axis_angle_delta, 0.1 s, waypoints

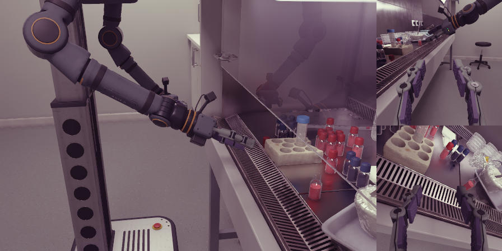R 394 -377 885, 90 -13 -41, 9 -87 49, 58. L 248 8 870, 23 -97 10, -97 -23 -1, 47. Camera 162 -1139 1249, 10 92 -37, 99 -12 -2

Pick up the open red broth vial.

right position: 1.1 -2.9 -1.4; rotation: 0.52 -0.30 -0.80 25.6; gripper: 5.5
left position: 1.3 0.7 -1.4; rotation: 0.89 -0.03 -0.46 12.8; gripper: 4.6
